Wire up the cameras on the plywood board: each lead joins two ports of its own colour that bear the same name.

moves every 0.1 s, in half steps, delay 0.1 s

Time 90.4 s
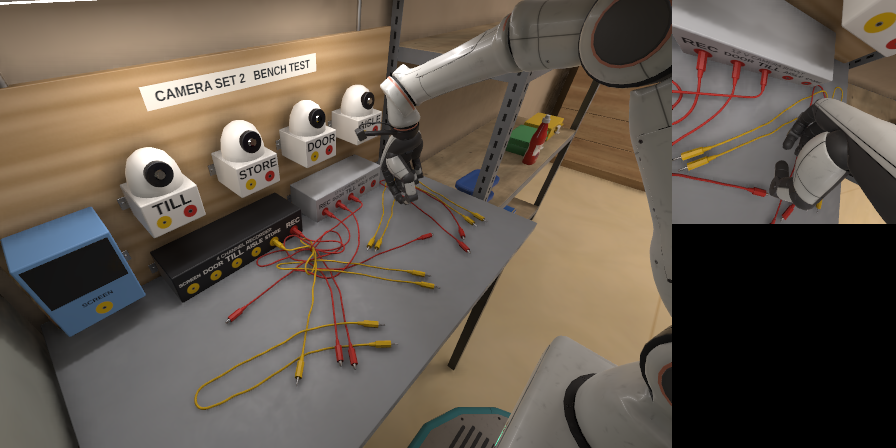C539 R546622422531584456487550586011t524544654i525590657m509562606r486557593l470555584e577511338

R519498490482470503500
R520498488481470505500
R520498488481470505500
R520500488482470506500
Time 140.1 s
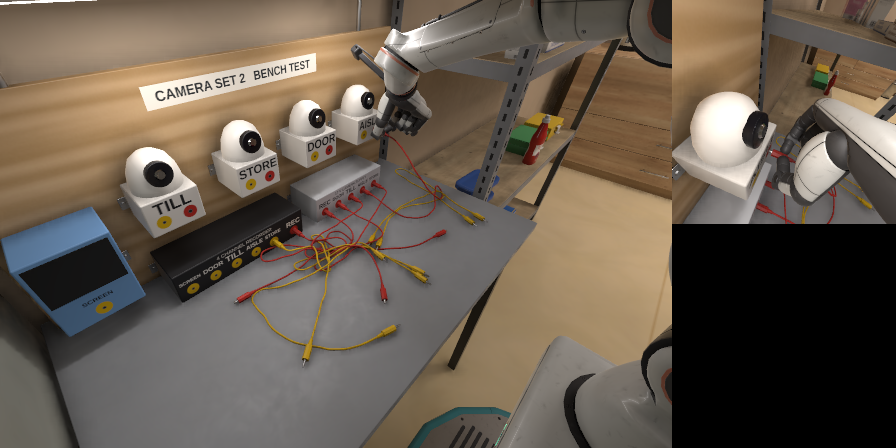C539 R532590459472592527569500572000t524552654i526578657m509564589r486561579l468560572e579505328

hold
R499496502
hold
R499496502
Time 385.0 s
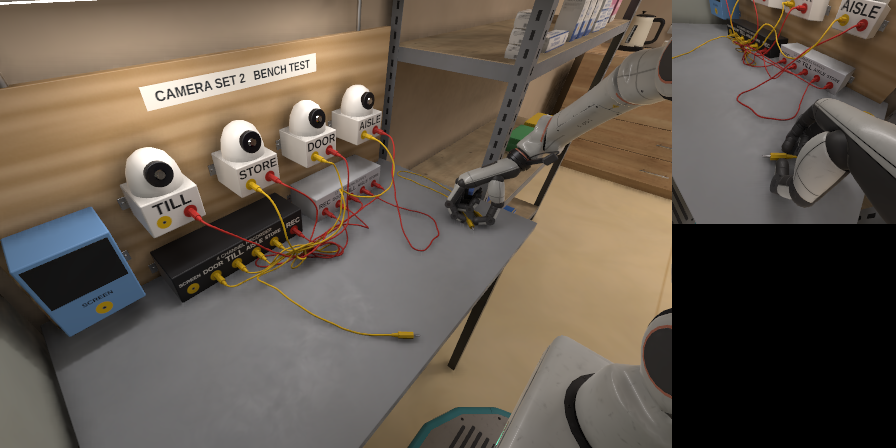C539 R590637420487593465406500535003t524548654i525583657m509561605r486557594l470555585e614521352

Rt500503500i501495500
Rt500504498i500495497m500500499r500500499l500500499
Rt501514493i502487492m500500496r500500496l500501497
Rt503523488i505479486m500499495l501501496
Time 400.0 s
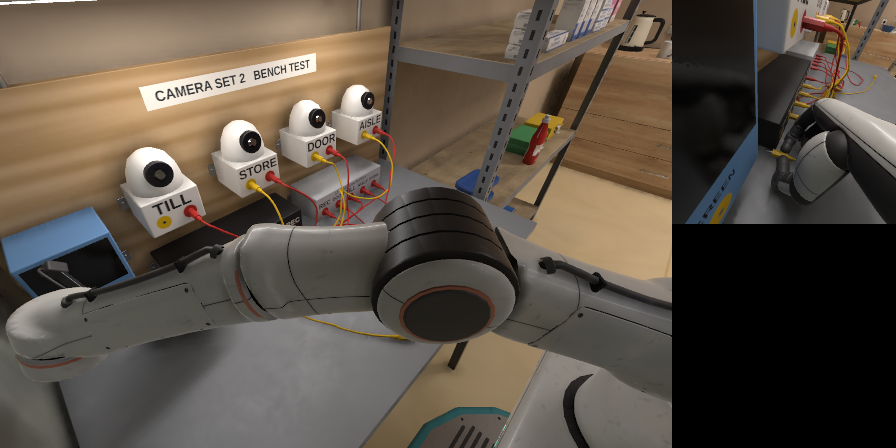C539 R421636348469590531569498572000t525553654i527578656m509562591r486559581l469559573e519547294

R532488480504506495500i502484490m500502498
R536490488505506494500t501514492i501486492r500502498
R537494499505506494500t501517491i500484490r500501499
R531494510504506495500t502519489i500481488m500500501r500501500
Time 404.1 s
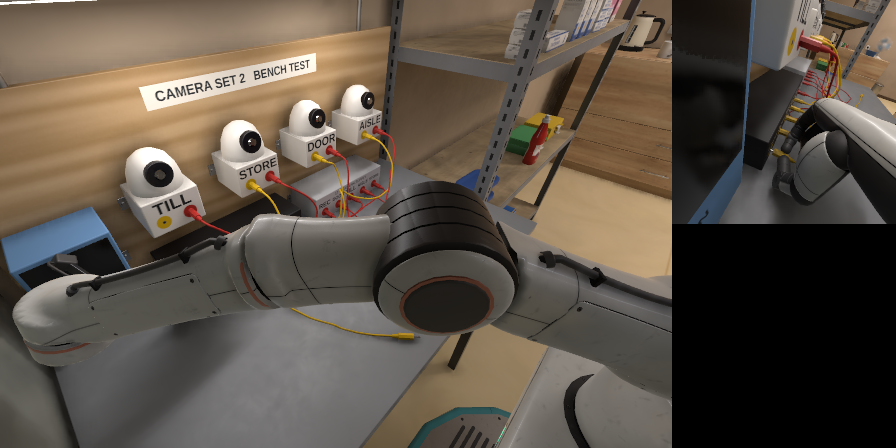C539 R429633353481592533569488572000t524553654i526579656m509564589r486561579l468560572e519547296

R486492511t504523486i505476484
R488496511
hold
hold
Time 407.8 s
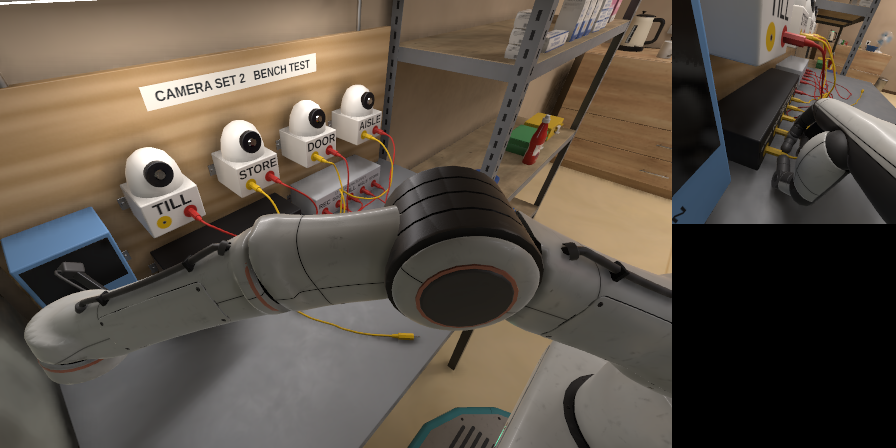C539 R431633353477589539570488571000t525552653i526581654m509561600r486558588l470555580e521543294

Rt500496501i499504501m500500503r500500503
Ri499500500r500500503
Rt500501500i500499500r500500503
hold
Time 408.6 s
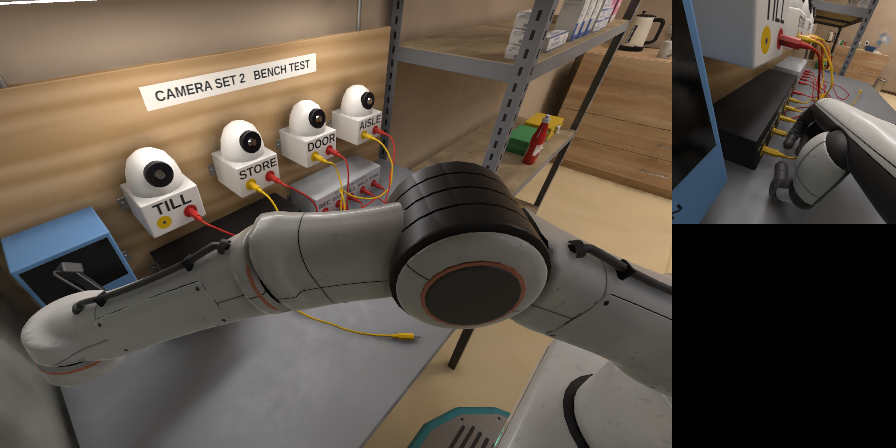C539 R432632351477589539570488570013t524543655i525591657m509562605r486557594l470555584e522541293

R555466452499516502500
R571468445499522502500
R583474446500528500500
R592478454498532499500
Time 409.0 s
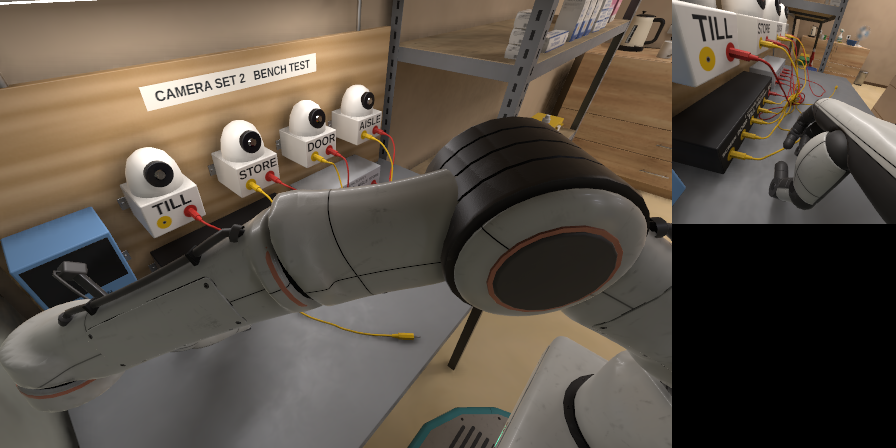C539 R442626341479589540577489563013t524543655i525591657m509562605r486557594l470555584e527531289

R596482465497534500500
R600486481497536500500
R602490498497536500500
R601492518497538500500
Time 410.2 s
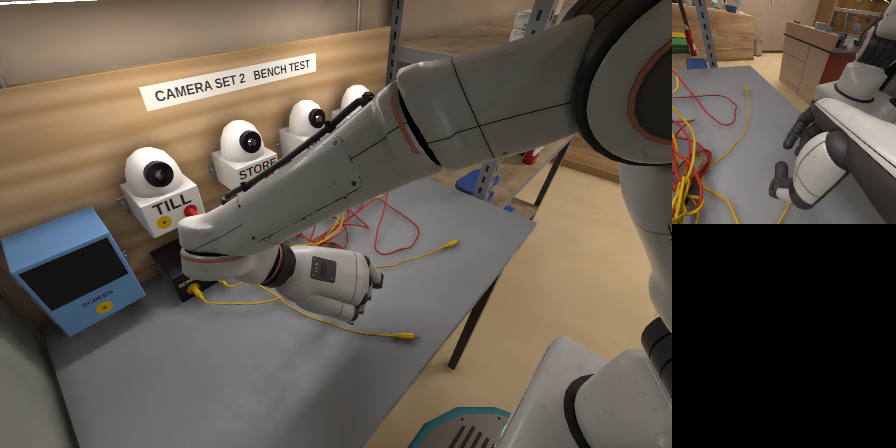C539 R504621351510591541599495485012t524543655i525591657m509562605r486557594l470555584e547511301

R577500558499538502500
R580500560500538503500
R580500560502536501500
R581500562502536501500
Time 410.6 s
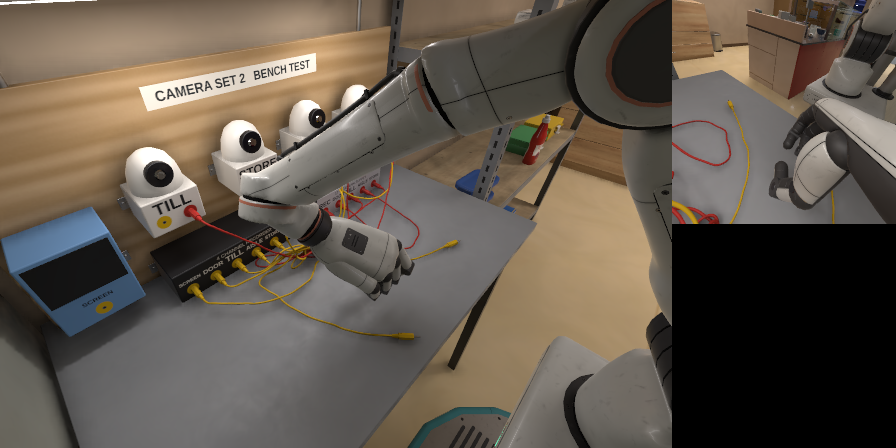C539 R521622364520591536591497458012t524543655i525591657m509562605r486557594l470555584e553510311

R583500563502536501500
R584502561502534501500
R584504561502532501500
R583506563502530501500
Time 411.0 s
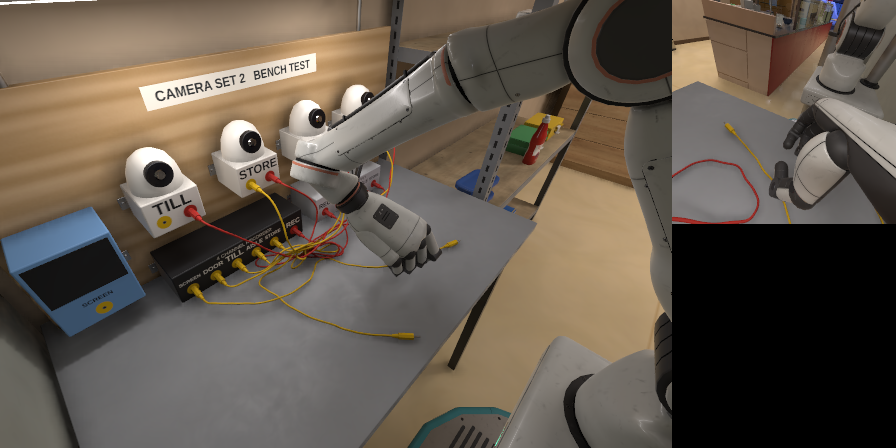C539 R540622377527591530576499435012t524543655i525591657m509562605r486557594l470555584e559509320

R583512563502526501500
R580524557502522501500
R572532548502518501500
R544524528501510498500
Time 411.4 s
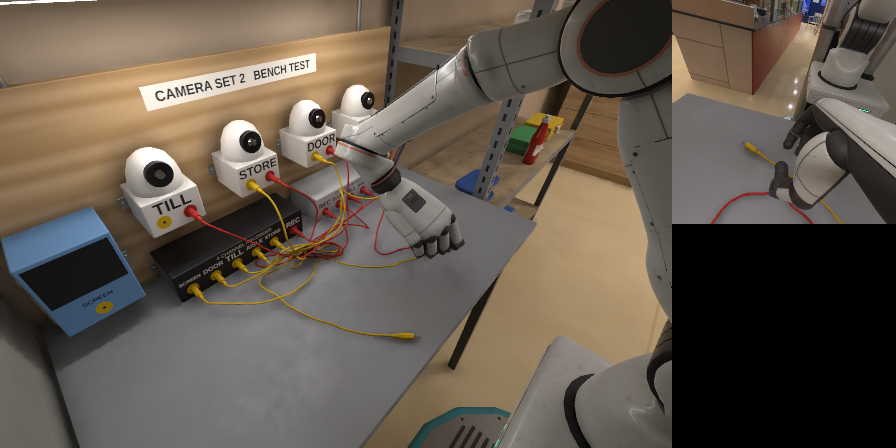C539 R558627390531592525562500422012t524543655i525591657m509562605r486557594l470555584e566511330

R514506509
hold
hold
hold
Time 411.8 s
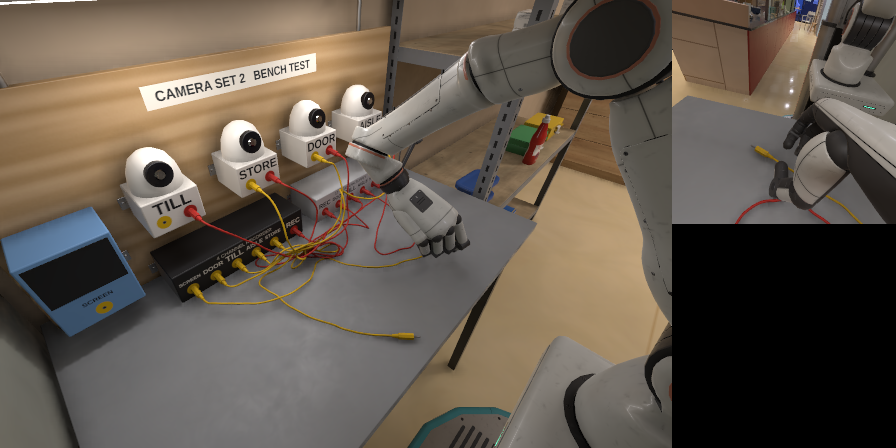C539 R561628393533591524560500420012t524543655i525591657m509562605r486557594l470555584e567512333

hold
hold
R500500497
hold
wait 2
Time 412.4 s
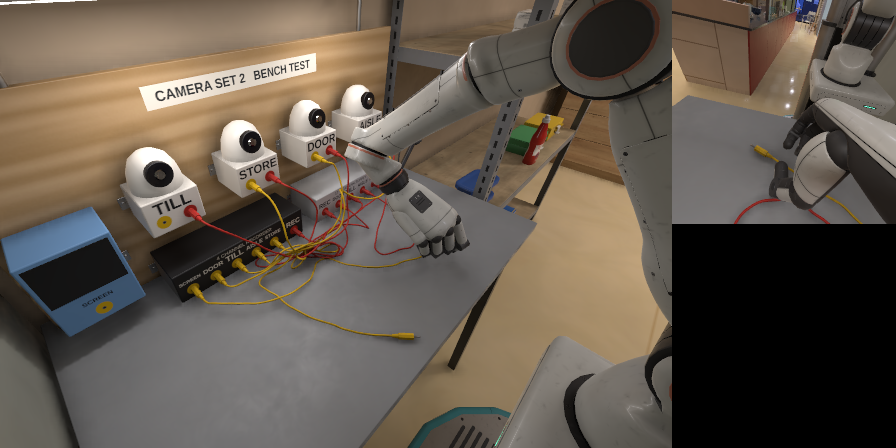C539 R561629392533591524560500420012t524543655i525591657m509562605r486557594l470555584e567513333

R521506506
R539516516
R546520520
R540518517
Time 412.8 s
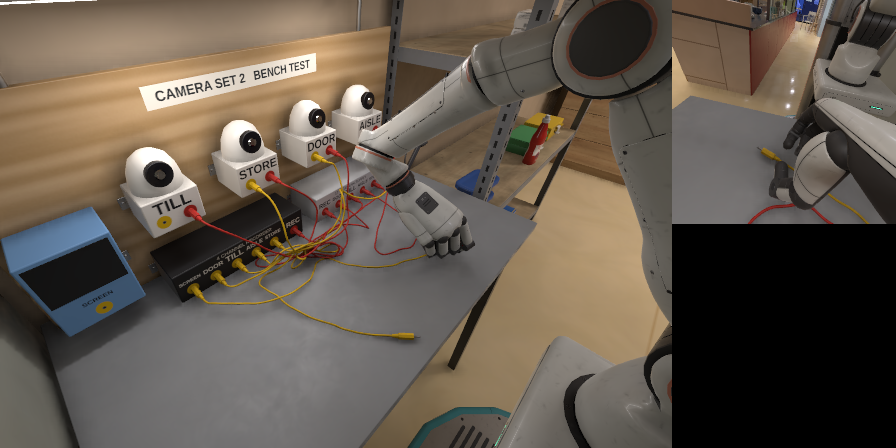C539 R566631395533591524560500420012t524543655i525591657m509562605r486557594l470555584e568513335

R525518510
R509520502
R501518498
R501516498
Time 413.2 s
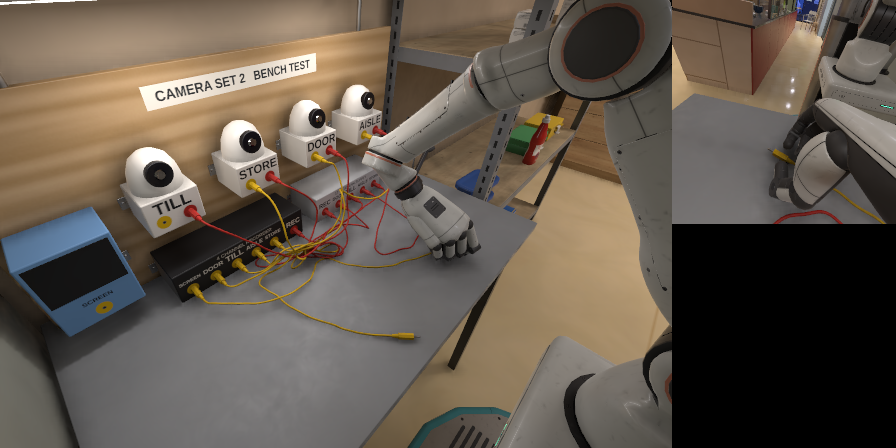C539 R570636397533591524560500420012t524543655i525591657m509562605r486557594l470555584e569514337

R501508498
hold
Rt500501500i500498500r500500499
Rt500503499i500496499m500500497r500500497l500501497
Rt500508497i501492497m500499495r500500496l501500496
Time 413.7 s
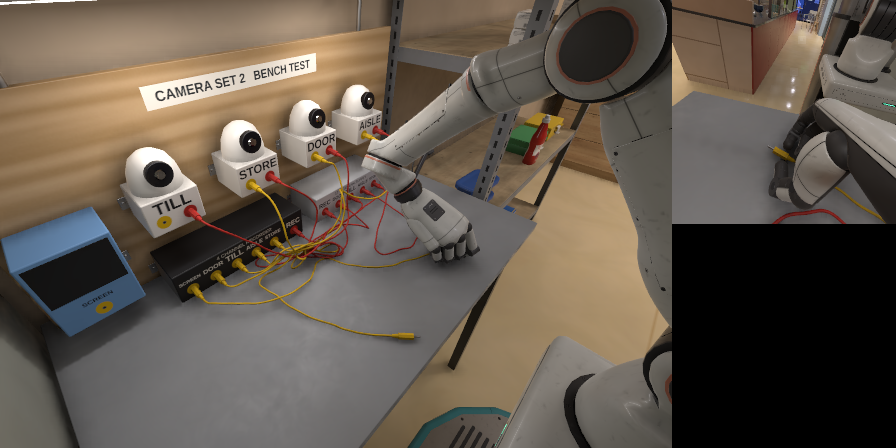C539 R570637397532591525560500420011t525543654i525590656m509562605r486557593l470555584e569515338

Rt502516494i503485493r500500496l501501496
Rt502523490i504479489m500500495r500500496l501501496
Rt502519491i503482491m500500495r500500496l501501497
Rt502517493i503485493m500500496r500501496l501501497
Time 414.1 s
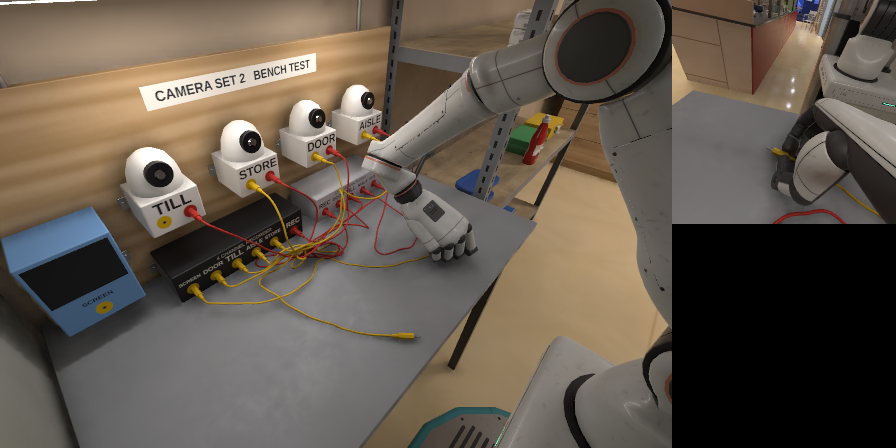C539 R570638397533591524560500420000t525553652i527581653m509561598r486557588l470557579e569515338

R501500498t502513495i499488495m500500496r499501496l500501497
Rt503508496i494493497m500500496r499501496l500501497
Rt504510495i499490495m500500496r499501496l500501497
Rt504512494i502487493m500501496r500501496l500501497
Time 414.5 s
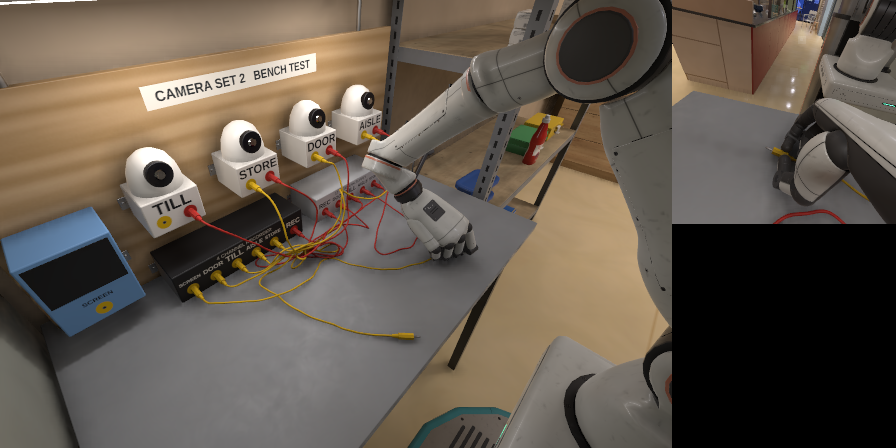C539 R570637397533591524560500420000t524554652i527581654m509561593r486558583l470558575e569515338

Rt503515492i503485492r500502497
Rt502518490i503483490m500502498l500501499
Rt503520489i504481488m500502499r499502499
hold
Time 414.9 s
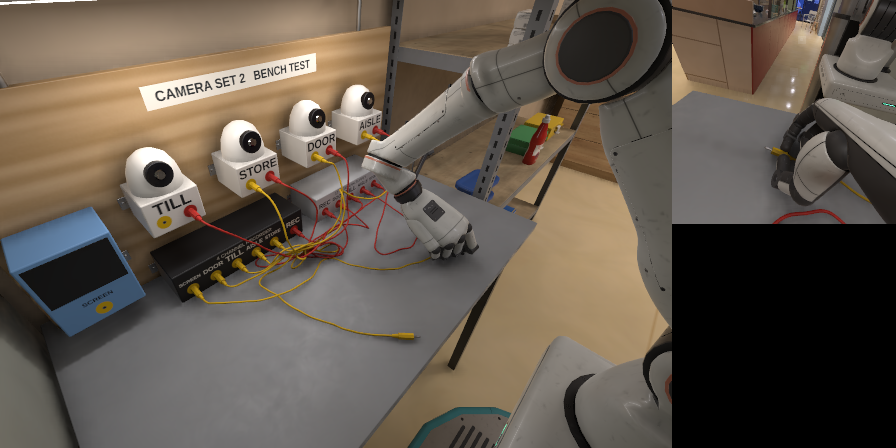C539 R570637397533591524560500420000t526554652i529580655m509563589r486560579l469559572e569515338

Ri501481488
hold
R500490497502498501500
R498474493503498503500
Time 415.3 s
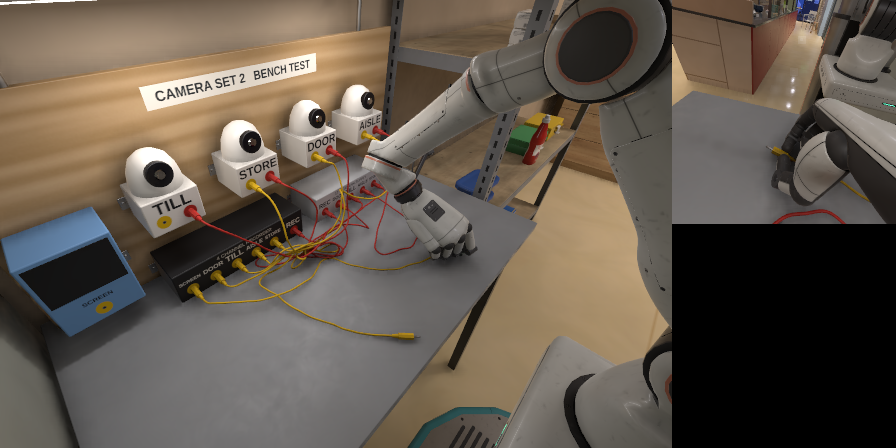C539 R570637397532591525561500420000t525554652i526580654m509564589r485561579l469560572e569515338

R496460489505496504500t503518490i504483489
R494450485506494505500t502514493i503486492m500501499r500502498l500500499
R489438478508492506500t502510495i502490495m500501497l500501498
R483422468508488509500t501507496i501493496m500501498
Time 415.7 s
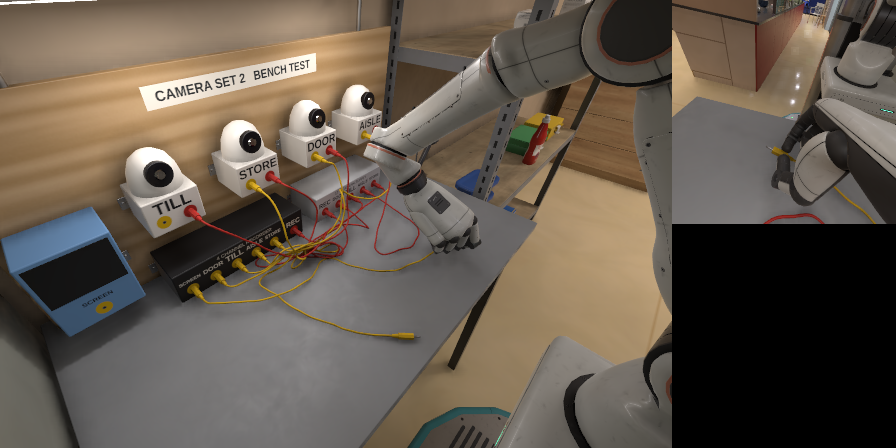C539 R569628394528591530564505423000t525554652i526580654m509565588r485562578l468560571e572509332

R477414458511482512500m500500501l501500500
R472412452513478513500t502510495i502490494m500499502r500500501l501499501
R468416448511476512500t502513494i502488493r500499501
R465418445511474512500t502515492i503486491l501499501
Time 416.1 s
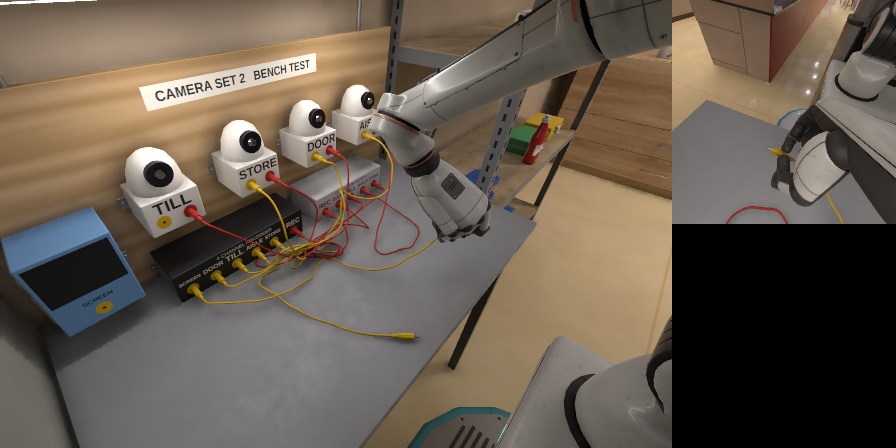C539 R562610386514590541573518434000t525553652i526580654m509564588r486562578l468560571e581498312

R463424444511472514500t503518491i504483490m500500501
R459430443511470514500t503520489i504481488
R457438442510468513500
R454446442507468514500t503524488i504478487
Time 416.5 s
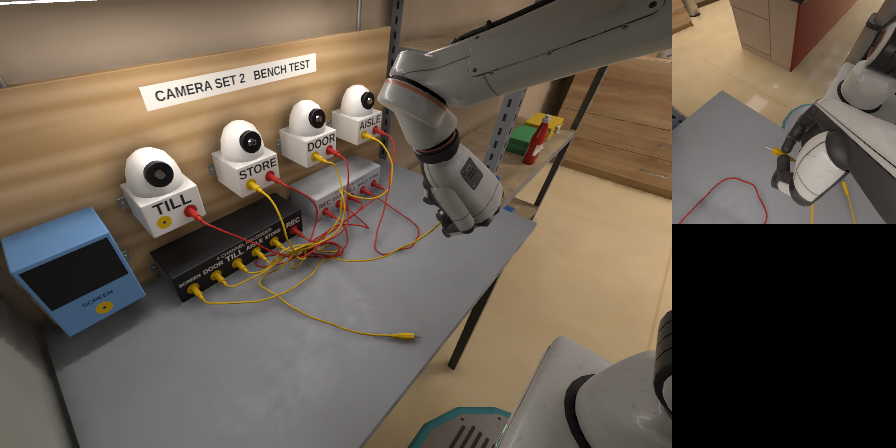C539 R552593374494586551583532455000t525554652i526580654m509564589r486561579l469559572e596492292

R454452442507468514500i504478487
R452458442505466512500
R449464443504466511500
R446468443504464511500
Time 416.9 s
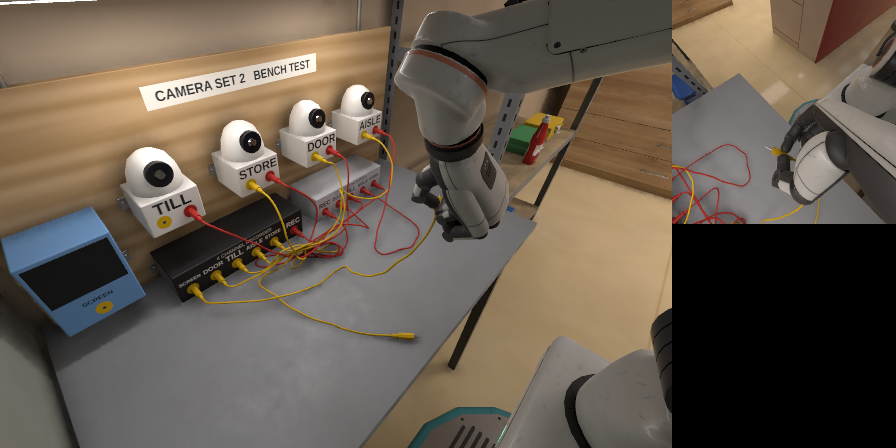C539 R541583361473581552588542479000t525555653i527581656m509564589r486561579l469559572e612493282

R443470440502464510500
R443474440502464507500i504476485
R439480439502462507500
R434484438501462506500
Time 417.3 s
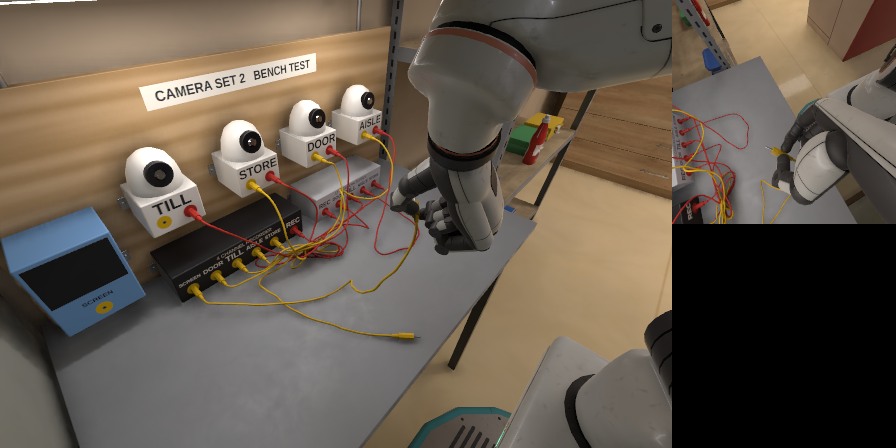C539 R527576347456578545588547505000t525555653i527580656m509564589r486561579l469559572e621494281

R430486435500462503500
R427488435499462502500
R424492432500464500500
R424498435501466498500
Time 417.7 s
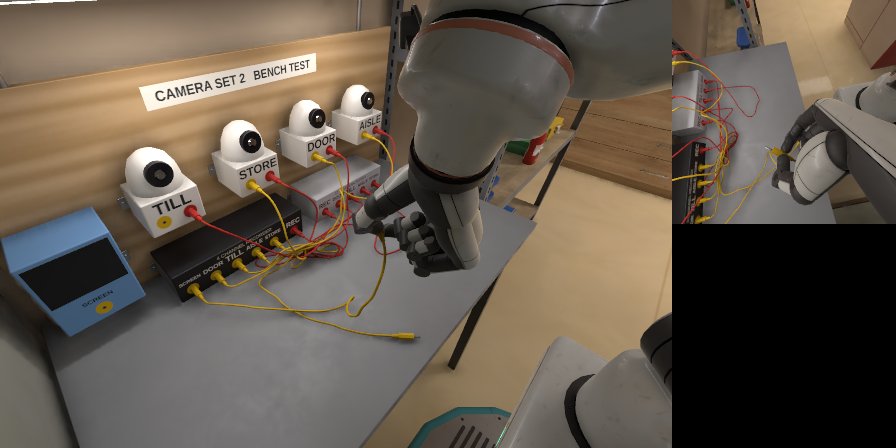C539 R511573332444577532583548529000t525554654i526580656m509564589r486561579l469559572e621494285

R418502436500466497500
R417506437498468496500
R414514440498470496500
R413520445501472496500
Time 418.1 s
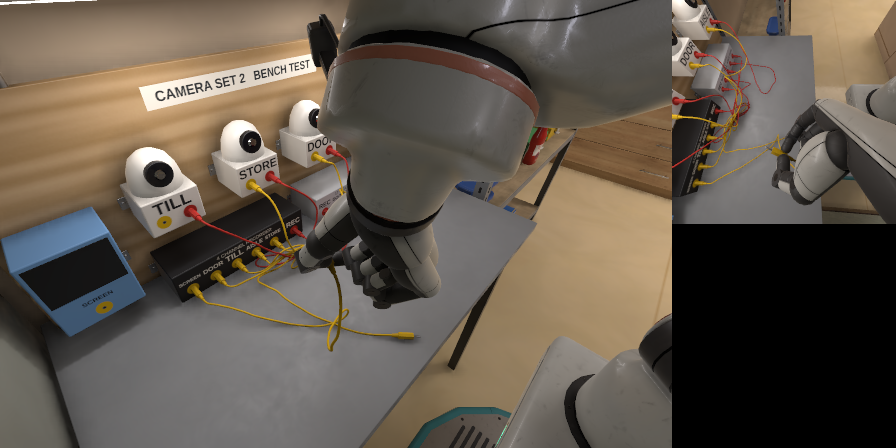C539 R493574317441579519575545548000t525554654i526580656m509564589r486561579l469559572e610492288

R413528452501476493500
R409540459501480493500
R409550469501482493500
R414558479502484491500
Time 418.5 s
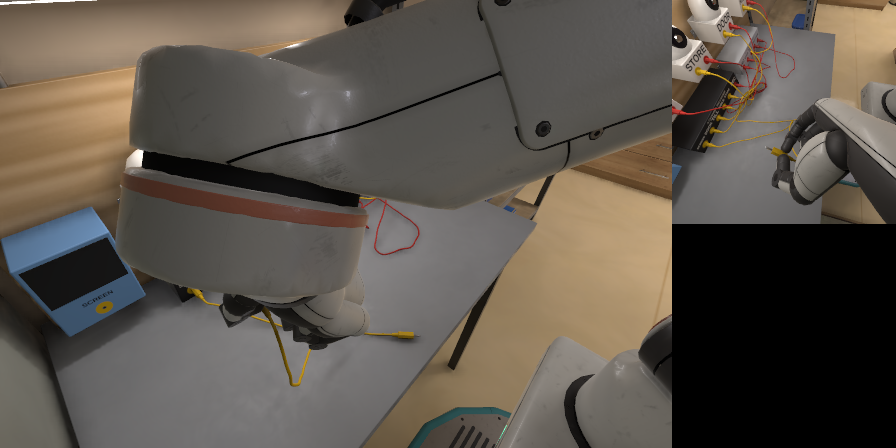C539 R476580307443582511570540560000t525554654i526580656m509564589r486561579l469559572e591492287

R415564487500486490500
R417568491501488493500
R417568497501490496500
R416568501500492497500
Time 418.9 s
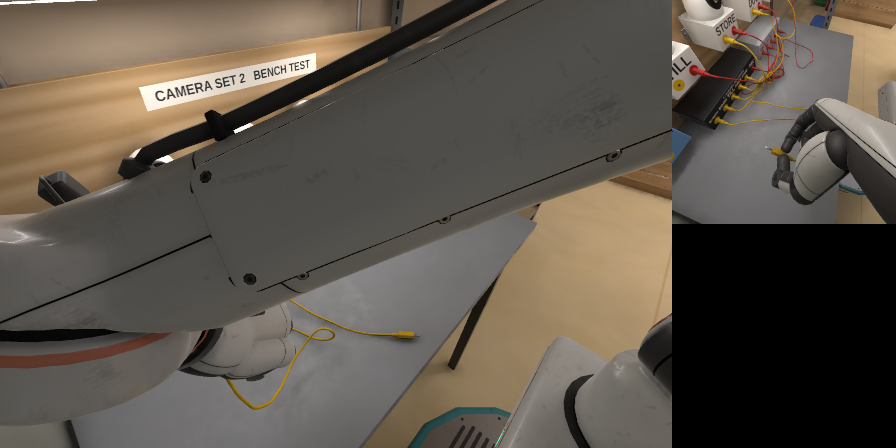C539 R455595303450586507566533568000t525554654i526580656m509564589r486561579l469559572e569498284

R414564510500494497500
R414558520500494500500
R412552532499496504500
R412546542499500507500
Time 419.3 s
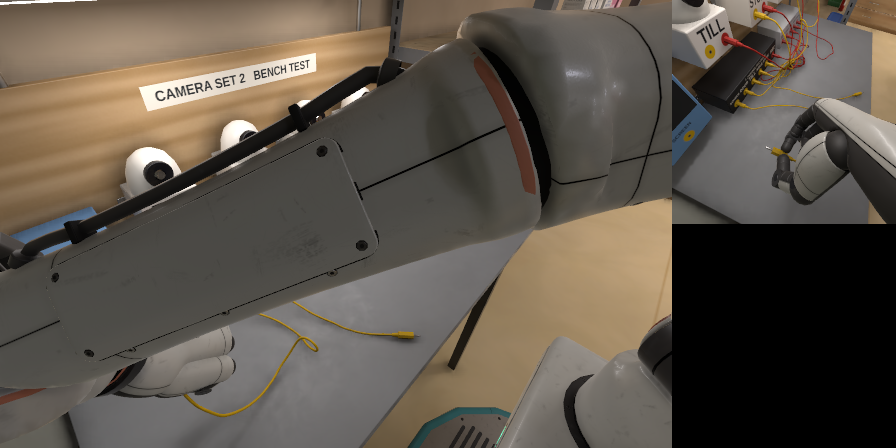C539 R436608305452587505564531571000t525554654i526580656m509564589r486561579l469559572e549509283

R415538550501502508500
R415534560501502511500
R421526562500502513500
R427520564500504513500
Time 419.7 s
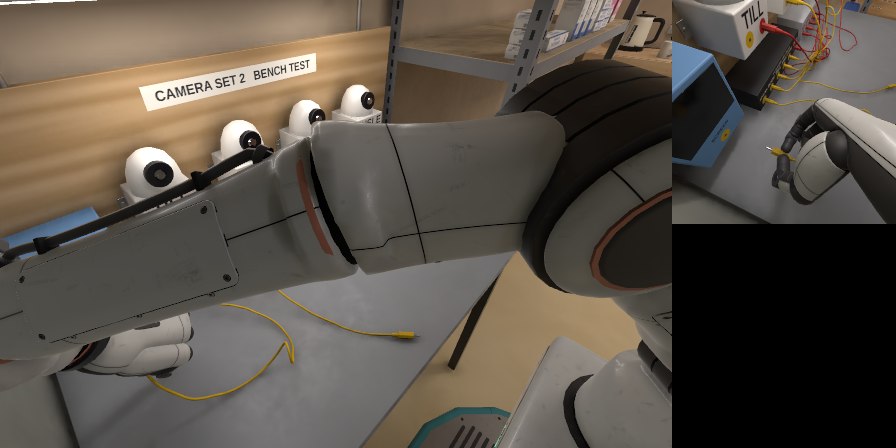C539 R417616316447585506563534570000t525554654i526580656m509564589r486561579l469559572e534523286

R448512548501504511500
R478506523
R499500507
R503500505
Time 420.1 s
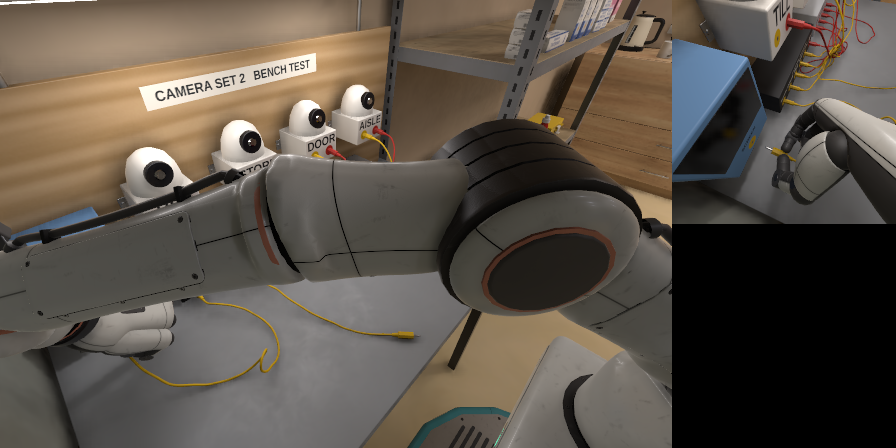C539 R408618323443582507562537569000t525554654i526580656m509564589r486561579l469559572e527532290

hold
hold
hold
R505498504
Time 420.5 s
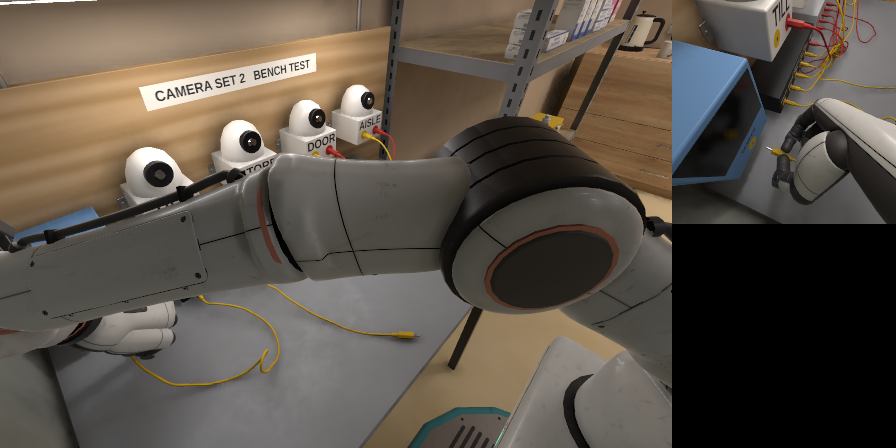C539 R408618323443582507562538569000t525554654i526580656m509564589r486561579l469559572e527531290

hold
R503498503
hold
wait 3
R495496506497496495500
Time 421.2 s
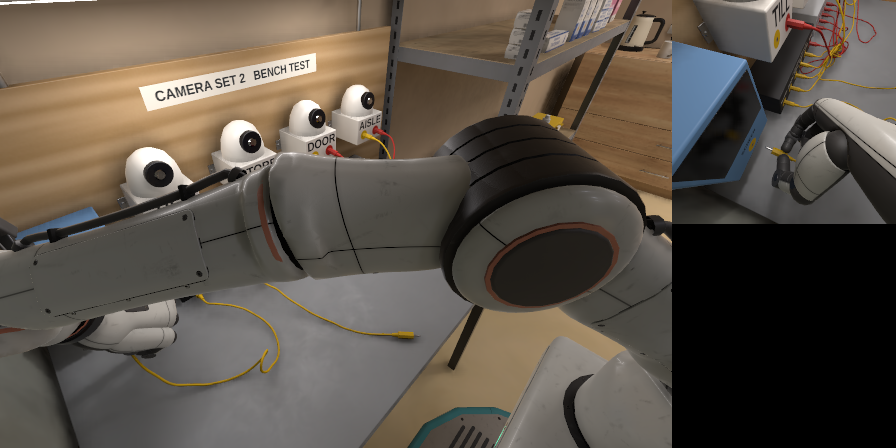C539 R408619324443582507562538569000t525554654i526580656m509564589r486561579l469559572e527531290

R486496514494494492500
R483496517492494491500
R484496513491494492500
R491494508495496496500
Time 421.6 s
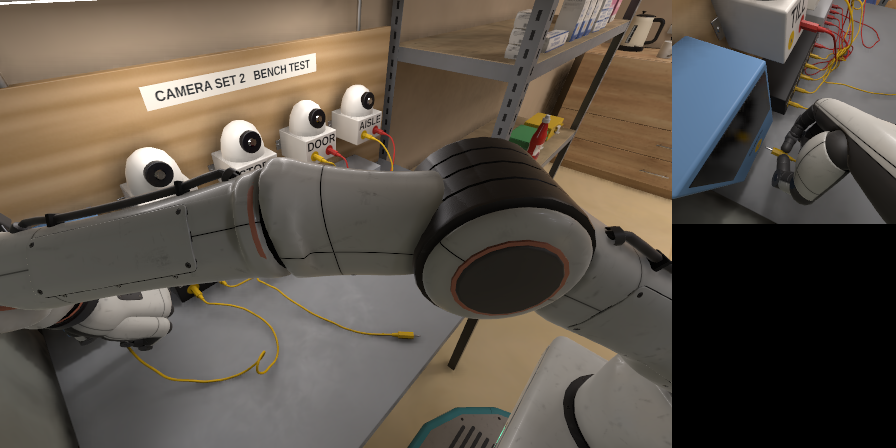C539 R406619326447585502562537569000t525554654i526580656m509564589r486561579l469559572e524537292

R500496503498498499500
hold
hold
hold
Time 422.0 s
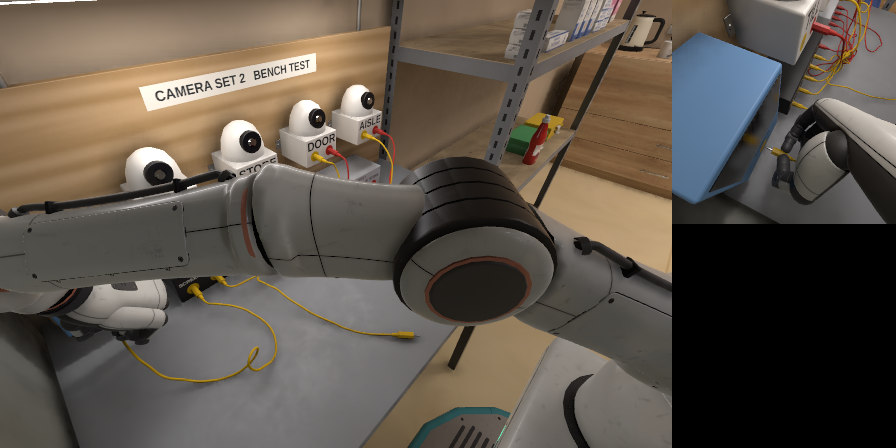C539 R404618327449586498561537570000t525554654i526580656m509564589r486561579l469559572e522540293

hold
R501496498
hold
R503496500
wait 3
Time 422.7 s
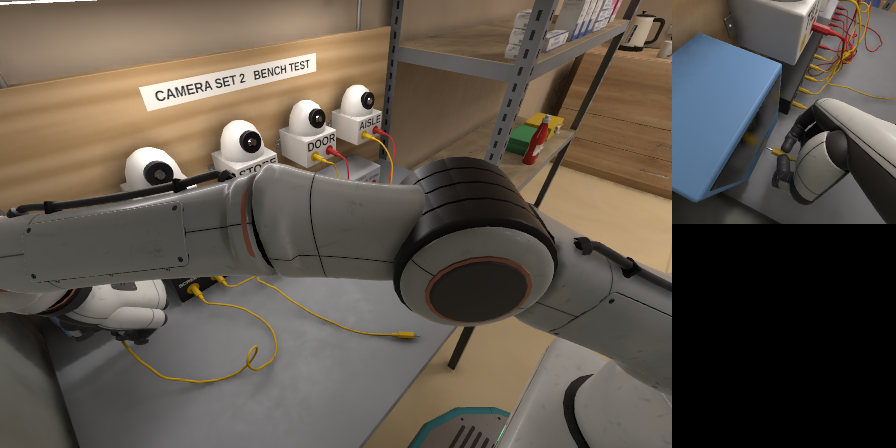C539 R404618327449586499561537570000t525554654i526580656m509564589r486561579l469559572e522540293

hold
R500498503
R498498506
R496498507
R498496506
R499496504
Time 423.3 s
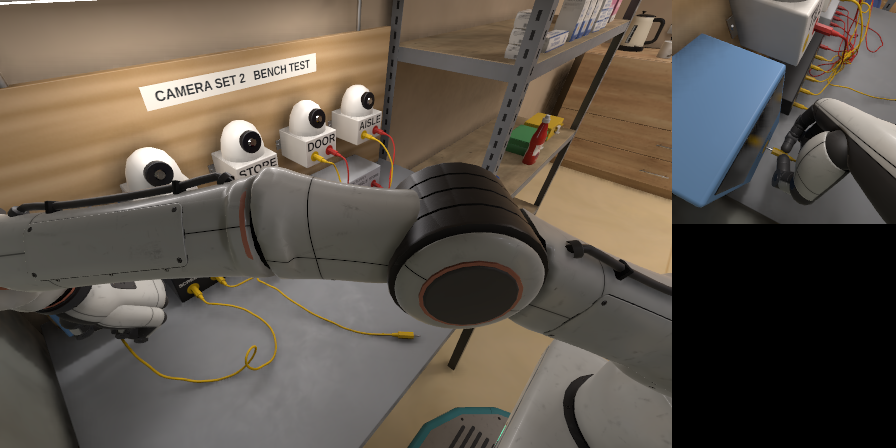C539 R403618328449586499561537570000t525554654i526580656m509564589r486561579l469559572e521542294

hold
hold
R502496501
hold
hold
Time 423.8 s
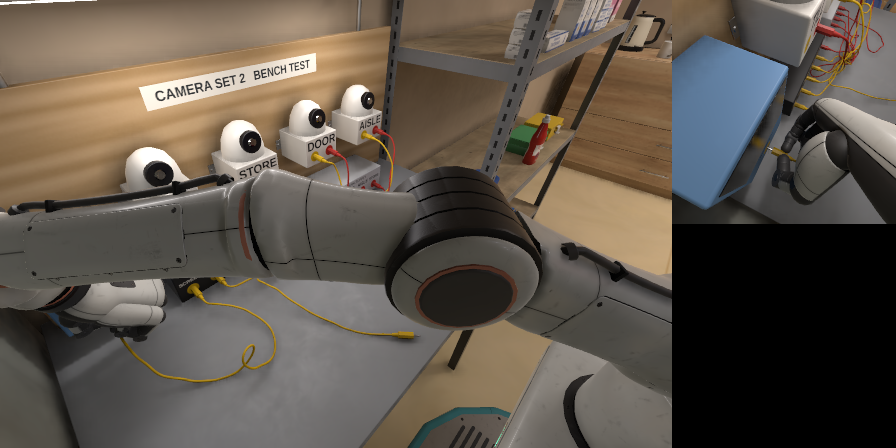C539 R403618328449586499561537570000t525554654i526580656m509564589r486561579l469559572e521543294

R500494500502504501500t505522487i505477484
R498492499502508501500
R497492500
R495490503500502503500
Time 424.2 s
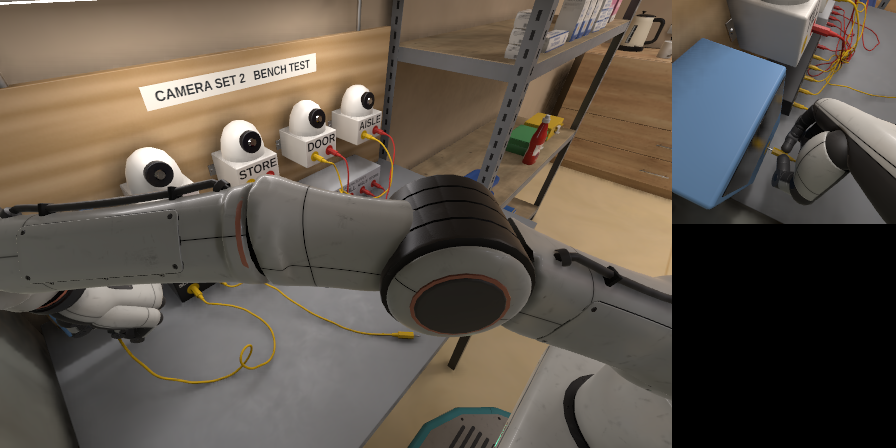C539 R403618328449586501564537568000t525554654i526580656m509564589r486561579l469559572e520544294

R491492508
R488494511502500501500
R486492511
R484488513t503523487i505477486
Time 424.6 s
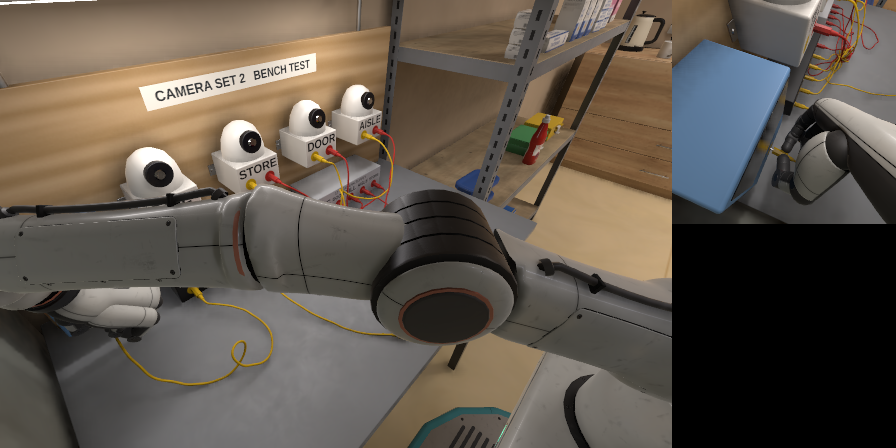C539 R402618329449586501565537567000t525554653i526580655m509564589r486561579l469559572e519548294

R486490514
R491494511
hold
hold
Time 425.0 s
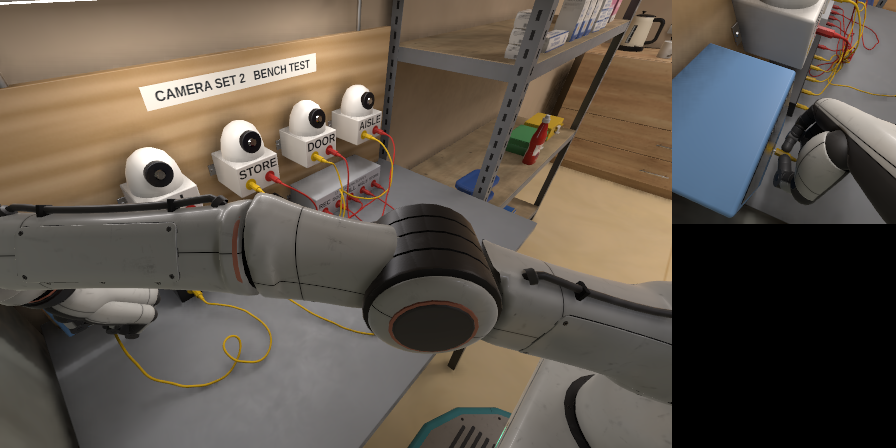C539 R400617330449586502565537566000t523556653i526581656m509564589r486561579l469559572e518552295

hold
hold
hold
hold
R500496500t504517491i504481490
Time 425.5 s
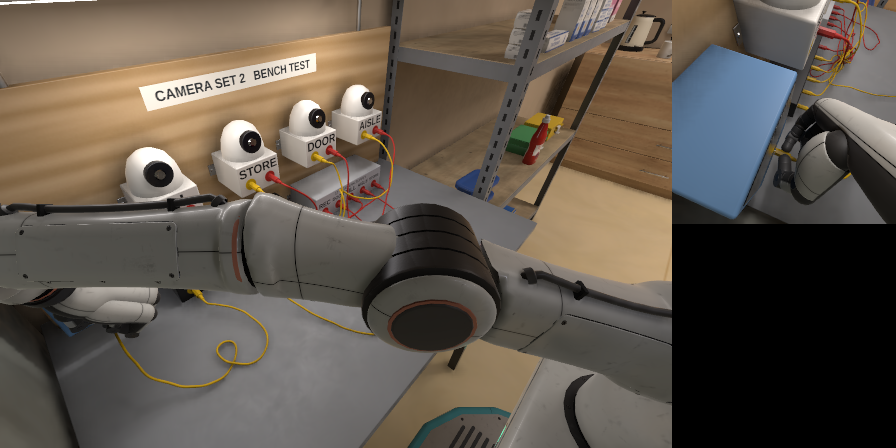C539 R400617330449586502565537567000t523556653i526581656m509564589r486561579l469559572e517552295

R503496497500500500500t501506497i501493497
R503496497t500499500i500501500
Rt500499500
R508500494503500503500t500498500i500502500
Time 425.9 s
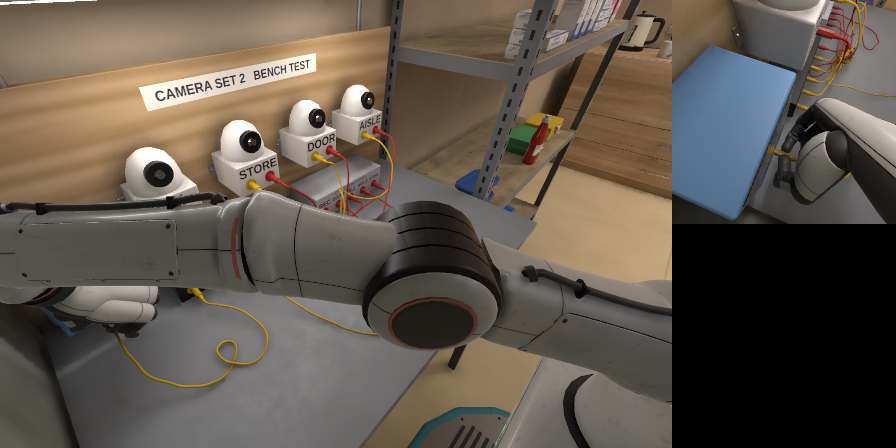C539 R400617330449586502565537566000t523555653i526582656m509564589r486561579l469559572e518551295

R513506490506504505500t500497500i500502500
R519506487505504507500t500493500i499505500m500499503r500499502l500499502
R517506488503504505500t500492501i499505500m500499508r500495505l501496504
R514500493t501494501i500502500m500499508r500499507l500499506
